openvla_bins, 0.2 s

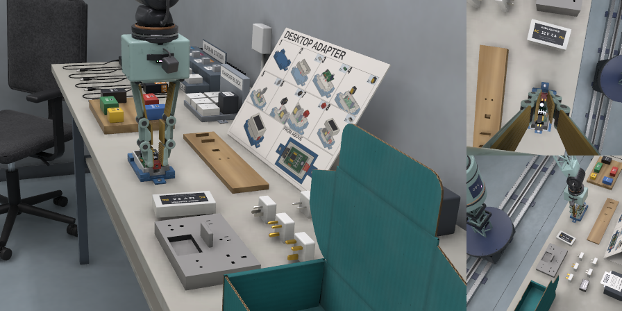R -159 -4 1320, -3 93 36, -93 10 -34, 17. Camera 525, 4 -93 -35

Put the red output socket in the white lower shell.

130 129 129 128 124 128 14
